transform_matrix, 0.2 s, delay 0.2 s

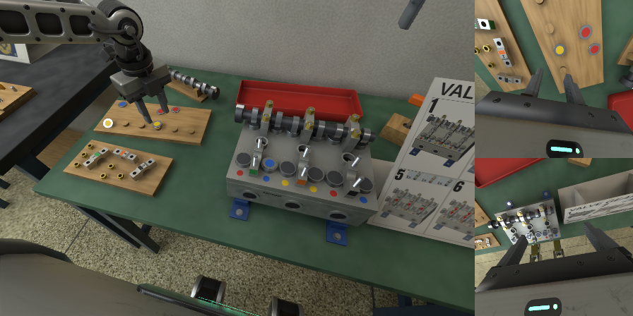R 468 -178 350, 0 0 -100, 0 -100 0, 110. L 465 324 92, 0 -1 -100, 89 -46 0, 42. Base. Head 14 53. Camera 112 18 462, 58 15 -80, 25 -97 0
right matrix: 1.000 0.000 0.001 0.468 0.000 -1.000 0.000 -0.178 0.001 0.000 -1.000 0.350; gripper: 0.110
left matrix: 0.459 0.888 -0.004 0.465 0.888 -0.459 -0.006 0.324 -0.007 -0.001 -1.000 0.092; gripper: 0.042
base: 0.000 0.000 0.000
head: 0.252 0.931

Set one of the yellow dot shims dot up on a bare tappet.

right matrix: 1.000 0.000 0.000 0.468 0.000 -1.000 0.000 -0.178 0.000 0.000 -1.000 0.350
left matrix: 0.497 0.868 0.005 0.487 0.868 -0.497 -0.003 0.355 -0.001 0.006 -1.000 0.077
